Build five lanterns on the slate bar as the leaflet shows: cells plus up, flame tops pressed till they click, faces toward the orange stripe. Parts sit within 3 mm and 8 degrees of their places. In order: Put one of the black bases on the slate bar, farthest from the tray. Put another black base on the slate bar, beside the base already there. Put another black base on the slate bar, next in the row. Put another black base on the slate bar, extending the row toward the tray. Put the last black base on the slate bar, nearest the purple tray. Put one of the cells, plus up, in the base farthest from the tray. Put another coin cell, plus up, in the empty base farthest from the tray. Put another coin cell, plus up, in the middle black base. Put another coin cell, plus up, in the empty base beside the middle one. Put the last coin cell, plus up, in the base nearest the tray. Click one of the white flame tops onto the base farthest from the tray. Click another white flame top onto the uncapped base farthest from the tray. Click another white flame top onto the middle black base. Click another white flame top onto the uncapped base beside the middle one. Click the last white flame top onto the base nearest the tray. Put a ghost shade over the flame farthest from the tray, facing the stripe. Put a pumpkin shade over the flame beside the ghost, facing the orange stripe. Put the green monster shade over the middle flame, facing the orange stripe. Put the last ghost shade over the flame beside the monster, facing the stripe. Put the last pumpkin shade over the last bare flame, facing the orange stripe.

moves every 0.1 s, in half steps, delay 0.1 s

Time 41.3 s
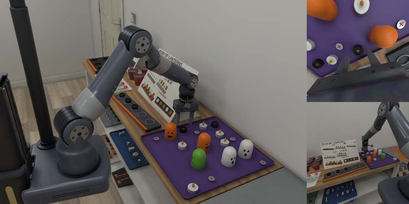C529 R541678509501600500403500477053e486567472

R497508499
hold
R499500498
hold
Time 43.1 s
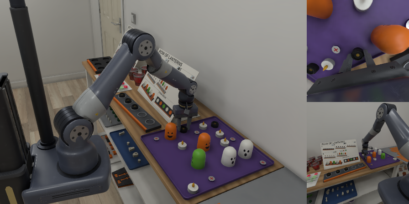C529 R541684509501600500403501476037e488570474

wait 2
R497482499
R494462501500502500500
R480444510500508500500
R466436517500516500500
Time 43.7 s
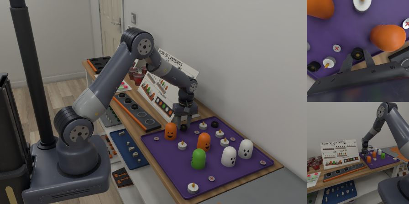C529 R540680509501600500403501477036e486568473

R450444525500526500500
R443462528500534500500
R438476533501536502500
R436482533501536502500
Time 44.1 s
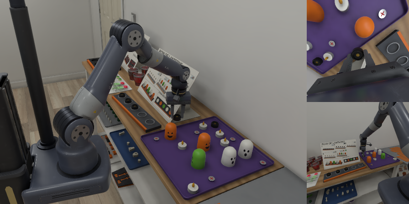C529 R531669515502600500400502495036e477561472

R434490532501538502500
R434494532500538500500
R434498532500536500500
R434498534501536502500
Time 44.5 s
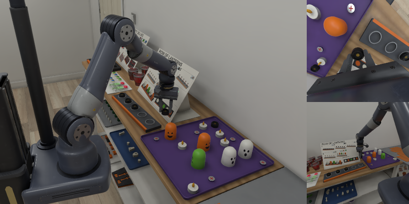C529 R515667523502600500404502526036e468558475

R434500534501538502500
R434504534500538500500
R430510534500534500500
R432516533501530502500
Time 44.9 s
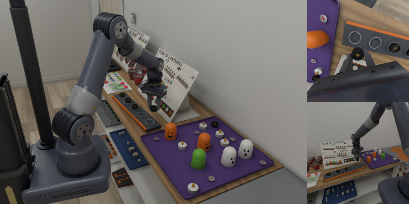C529 R503668530501600500413501549036e463557478

R444522527501518502500
R459526520
R476524510500502500500
R488520503
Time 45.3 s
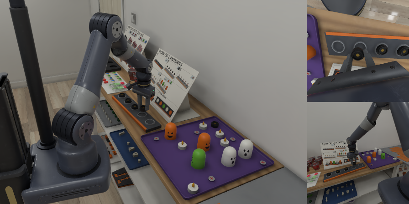C529 R490672537501600500421501561036e459558483

R496514500
R499508498
hold
hold
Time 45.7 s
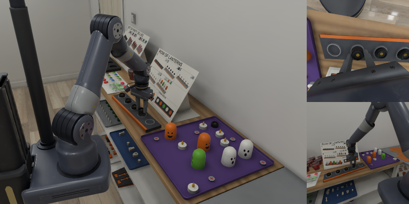C529 R489676538501600499421501562036e459560485

R499498498
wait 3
R501510497
R502520499
R502522499
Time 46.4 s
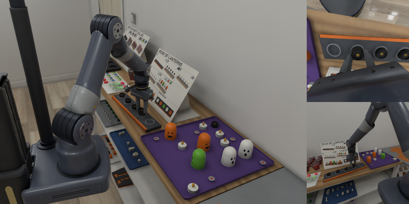C529 R489677538501600500421501562036e459560485

R499516498
R499506498502500499500
R499502498
hold
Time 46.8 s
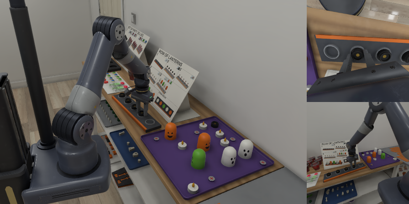C529 R489681538501600500421501562036e460562487

hold
R499498498500500500511
hold
hold
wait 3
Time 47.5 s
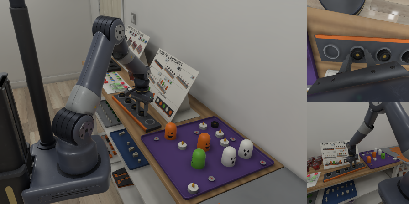C529 R489681538501600500421501562047e460562487

hold
hold
R504484494
R511470490
R534462479
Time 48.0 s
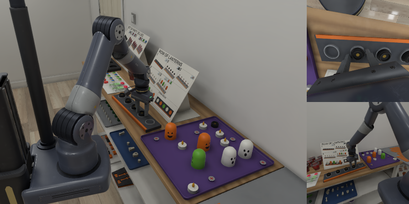C529 R490678537501600500421501562047e460560485

R560464464
R576470451
R583478446502502499506
R586484444
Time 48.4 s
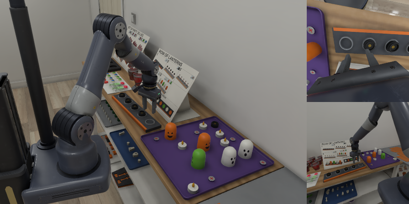C529 R501672531501600500421501562047e463558479

R585490443
R586494444501502497500
R592494446
R592496451501502497500
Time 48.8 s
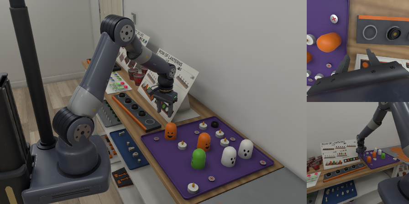C529 R520670519502600501422501563053e471558473

R593498457
R597498466501502497500
R600500478
R600502491
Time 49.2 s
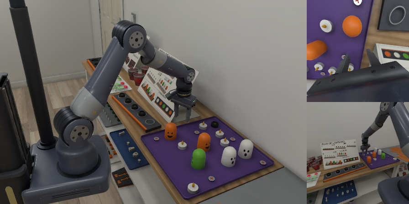C529 R541669510503600502423501564053e482563470

R600504504502502499500
R598508519503502496500
R595510529
R584514539
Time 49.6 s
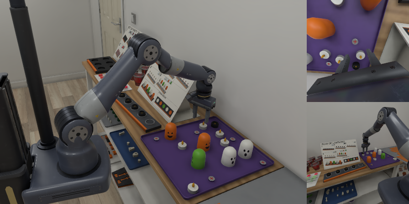C529 R563670510503600503424501565053e495576472

R575518544
R556520537
R536520527
R520516517
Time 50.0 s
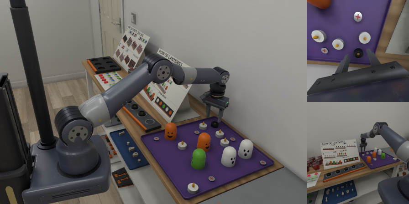C529 R579674519504600503424501565053e505595477

R508516507
R503512501
R502508499
R499502498
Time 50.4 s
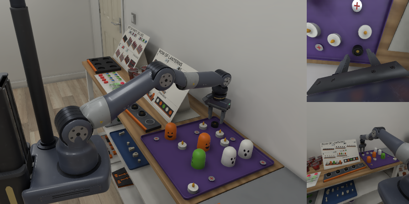C529 R582678521504600503424501565053e508602479

hold
hold
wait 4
R498498496
hold
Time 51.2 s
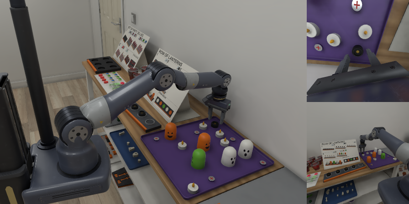C529 R582678521504600503424501565053e508602479

hold
hold
R499510498
R499522498
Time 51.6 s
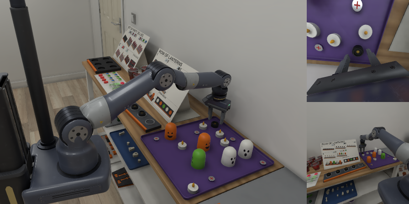C529 R582679521505600503424501565053e508602479

R499524498
R499516498
hold
R499500498
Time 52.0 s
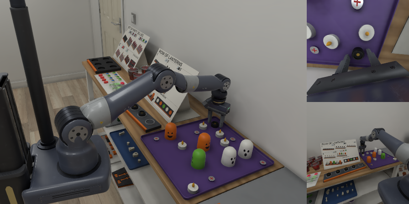C529 R582683521504600503424501565053e508604479

R499498498502500499475
hold
hold
hold
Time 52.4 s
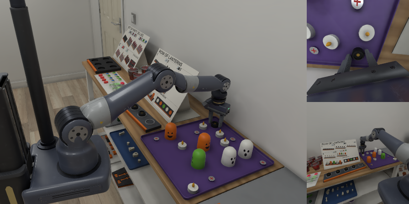C529 R582683521505600504424501565037e508604479

hold
hold
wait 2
R499482498
R496464497
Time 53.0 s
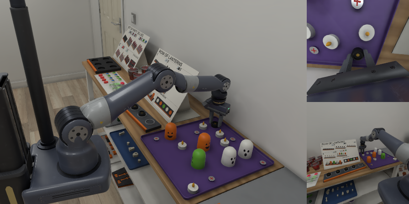C529 R582683521505600504424501565037e508604479

R487442491500502500500
R475428481
R456424468500504500500
R436436460501506502500
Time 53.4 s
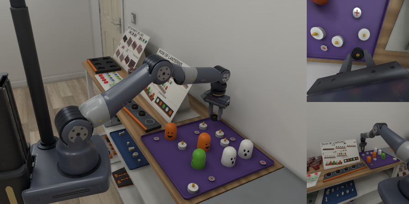C529 R579670519505600504425501566037e505594477

R421450456501508502500
R412466456498508501500
R406476462498508501500
R402482468501506502500
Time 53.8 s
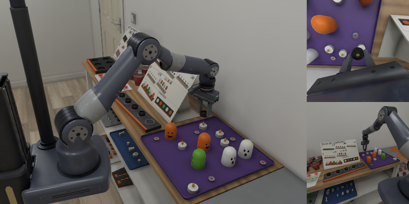C529 R558661509505600504429501570037e489568469

R400490478501506502500
R395494487498508501500
R394498498498508501500
R396500506501508502500
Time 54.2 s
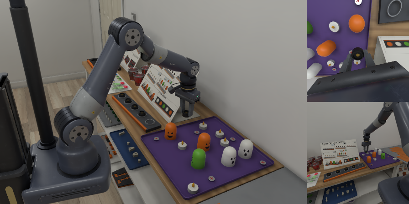C529 R536660507505600503433501574037e474557465

R399504516501508502500
R400508524500508500500
R405514533500508500500
R409520538501508502500
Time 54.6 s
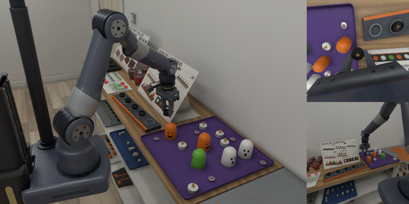C529 R517661511506600503437501578037e466552465

R421530539
R433540535501502502500
R456542524
R478538513500502500500
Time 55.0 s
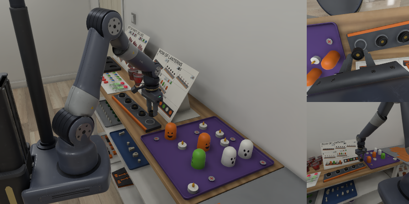C529 R501670520505600503440501580037e460553471

R491530504
R496520500
R499514498
R499508498
